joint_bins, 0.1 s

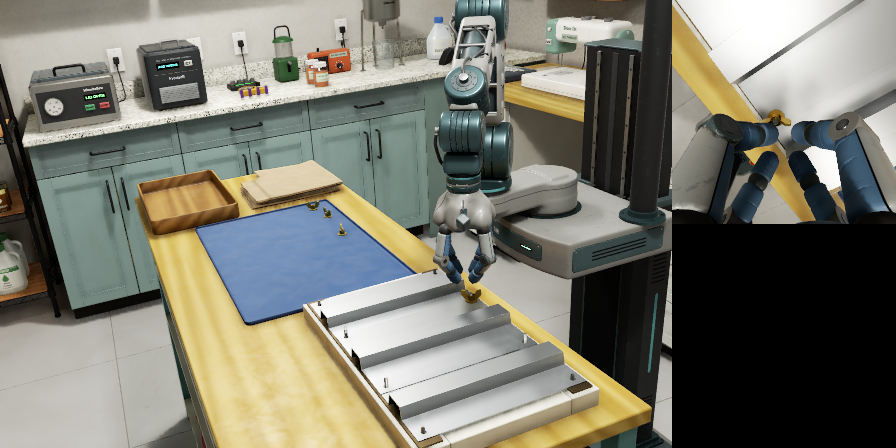R joints -5 -44 -8 139 0 48 126, 383 198 93, 0 0 -100, 23 -97 0, 22, tips 0 -21 157, 23 0 157, 0 20 157, -21 0 157. Torso joints 580. Base. Camera 953 1156 650, -30 -88 -37, -93 36 -9

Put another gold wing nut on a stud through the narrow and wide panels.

147 113 127 129 128 128 109 39 128 128 128 128 128 128 128 128 128 128 128 128 128 128 128 128
